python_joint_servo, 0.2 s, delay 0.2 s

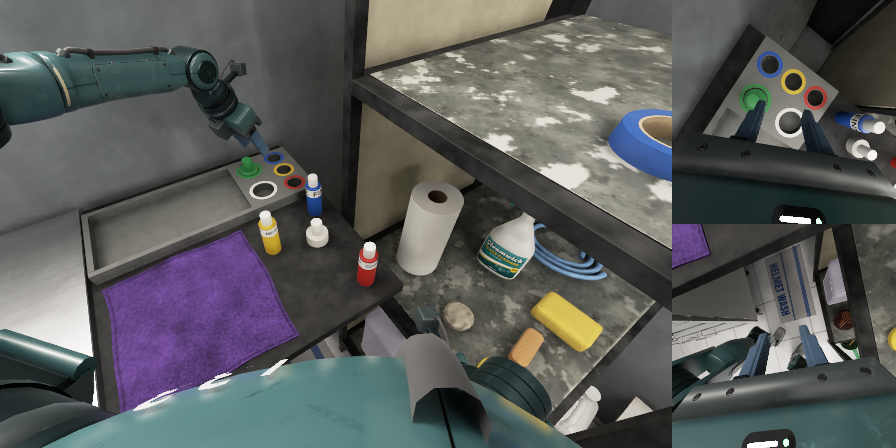R joints -7 18 -42 138 15 -95 8, 250 -31 919, 21 38 -90, 70 -70 -13, 42. L joints 96 48 -111 67 103 -53 -4, 633 354 1030, 37 -14 -92, -34 -94 1, 50. Torso joints 497. Base. Head 15 48. Camera 105 20 1424, 65 17 -74, 26 -97 0
right.servo_j([-0.114, 0.321, -0.739, 2.403, 0.264, -1.654, 0.142])
right.gripper.move(0.042)
left.servo_j([1.673, 0.845, -1.937, 1.169, 1.790, -0.921, -0.076])
left.gripper.move(0.050)
torso.move(0.497)
base.move(0.000, 0.000, 0.000)
head.move(0.260, 0.838)

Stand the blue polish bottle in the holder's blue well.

right.servo_j([-0.106, 0.314, -0.738, 2.414, 0.267, -1.675, 0.146])
left.servo_j([1.713, 0.921, -1.902, 1.396, 1.845, -0.860, -0.252])
left.gripper.move(0.056)
torso.move(0.492)
